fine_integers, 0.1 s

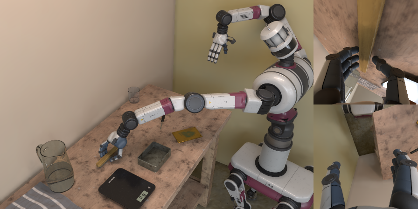R 496 8 304, 0 0 -100, 0 100 0, 126, tips 0 -75 145, 23 74 147, 0 74 147, -23 74 147. L 576 852 29, 26 46 -85, -91 -16 -38, 31, tips 0 25 145, 23 -24 147, 0 -24 147, -23 -24 147. Camera -363 1520 1144, 55 -60 -58, -74 -67 0
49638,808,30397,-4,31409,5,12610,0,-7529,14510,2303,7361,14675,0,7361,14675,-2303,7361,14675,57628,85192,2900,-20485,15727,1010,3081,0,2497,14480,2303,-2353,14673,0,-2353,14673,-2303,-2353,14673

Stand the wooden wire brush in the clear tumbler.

49641,811,30395,-4,31409,4,12610,0,-7528,14510,2303,7360,14675,0,7360,14675,-2303,7360,14675,57641,85190,2896,-20483,15730,1010,2220,0,2057,14493,2303,-1811,14676,0,-1816,14677,-2303,-1811,14676
